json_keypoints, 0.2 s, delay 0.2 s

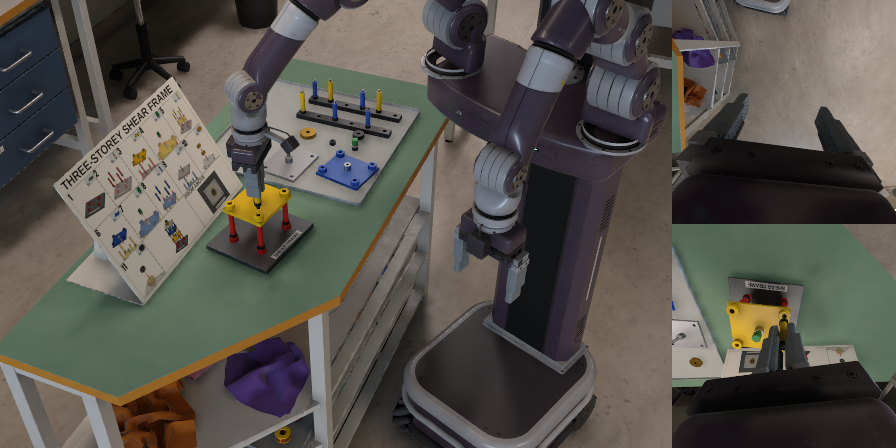R 511 -315 966, 0 0 -100, 87 49 0, 11. L 462 214 1035, 0 0 -100, 0 100 0, 94. Base. Camera 1354 778 2031, -53 -55 -65, -70 71 -2
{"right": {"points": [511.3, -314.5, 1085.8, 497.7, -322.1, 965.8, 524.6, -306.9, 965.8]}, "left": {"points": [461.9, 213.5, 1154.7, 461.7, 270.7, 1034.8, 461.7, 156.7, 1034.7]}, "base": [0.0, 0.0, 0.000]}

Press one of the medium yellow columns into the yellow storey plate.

{"right": {"points": [510.9, -314.7, 1083.0, 502.2, -319.6, 962.9, 519.9, -309.7, 963.0]}, "left": {"points": [461.7, 213.6, 1154.7, 461.6, 270.7, 1034.8, 461.6, 156.7, 1034.7]}}
